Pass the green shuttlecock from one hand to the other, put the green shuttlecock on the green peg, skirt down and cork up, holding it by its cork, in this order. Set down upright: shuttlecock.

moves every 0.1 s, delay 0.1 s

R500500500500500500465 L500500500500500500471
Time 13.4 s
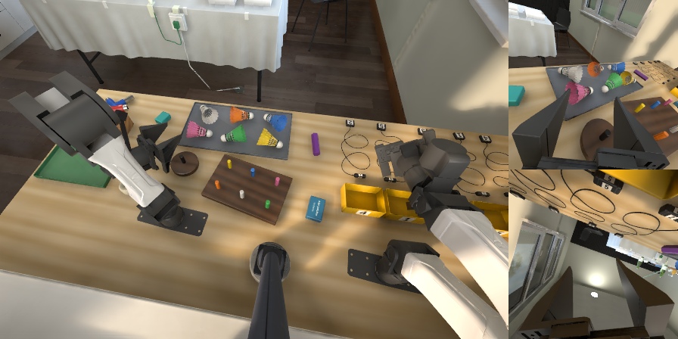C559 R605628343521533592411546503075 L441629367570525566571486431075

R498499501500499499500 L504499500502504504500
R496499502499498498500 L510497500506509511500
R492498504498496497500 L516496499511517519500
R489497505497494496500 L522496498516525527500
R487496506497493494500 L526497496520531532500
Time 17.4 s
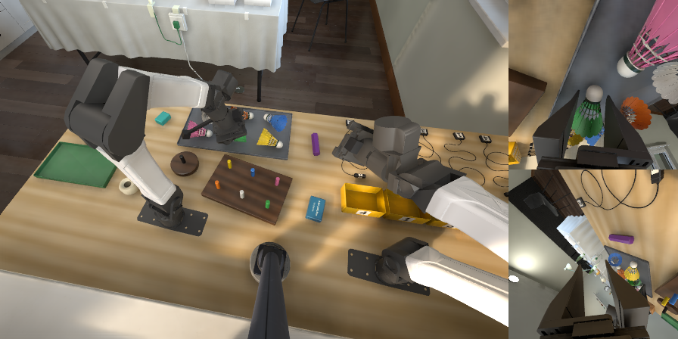C559 R571620348487548587454575452040 L477655377530593521485483597046

hold
L499502501500500500500
L498501503500500500490
L499501503500500500500
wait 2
L500499502501500500486
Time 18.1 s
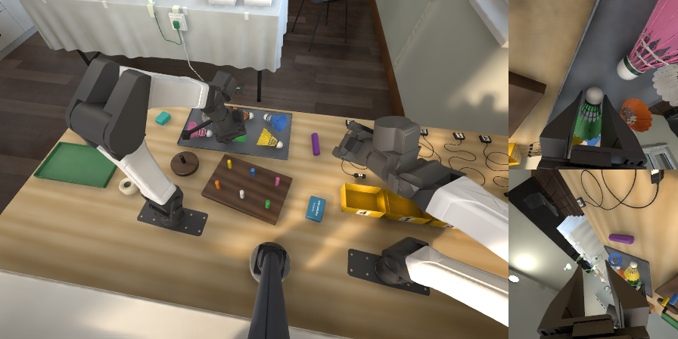C559 R571620348487548587454575452040 L477655377530593520485484597036

hold
L500499503501500499494
hold
L501499502500500500500
hold
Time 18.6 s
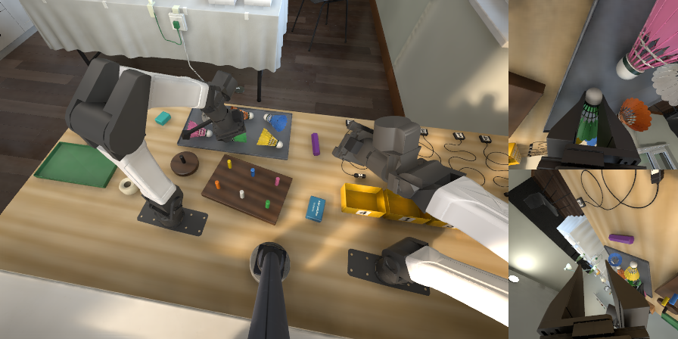C559 R571620348487548587454575452040 L477655377530593521485483597025

hold
R489497498500495496500 L500487502
R478494496499489491500 L501473501499499499500
R464491492499482486500 L504456498498495497500
R455488489500477482500 L509446491495490494500
R449487484501473479500 L519448478487480489500
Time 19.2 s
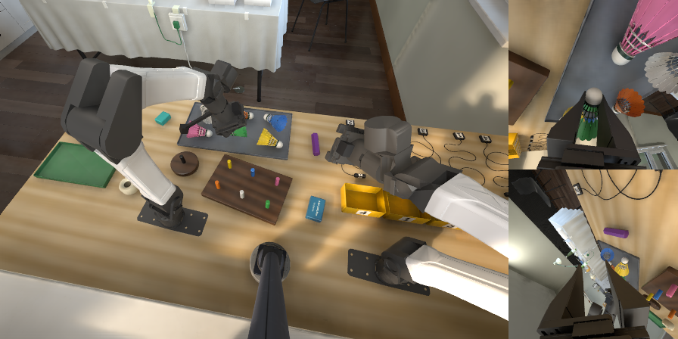C559 R561618346478551583474579445040 L478643377532593519480487597025

R447486481502471478500 L529457465479470484500
R446485479503470478500 L538468454472463482500
R445483478504470478500 L542474451468460482500
R444484475505470478500 L545476452464459484500
R446486473506471479500 L544477456463460486500
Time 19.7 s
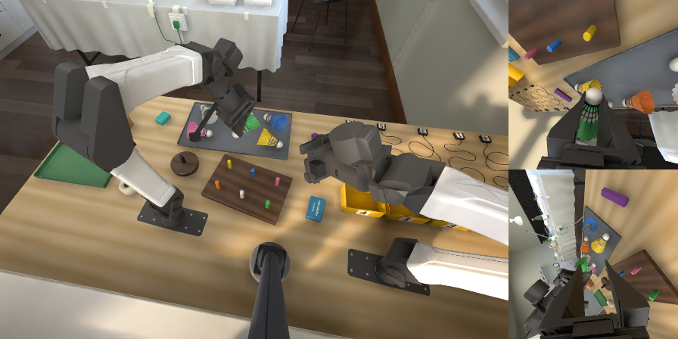C559 R537611338461557572525582449040 L493630358548588503436533569025

R450489473507473481500 L540477460463464489500
R454492476507476484500 L535477463465468492500
R459495481506480487500 L528479468469473494500
R465498488505485490500 L521482474474479497500
R474500496503491494500 L515487482480485498500
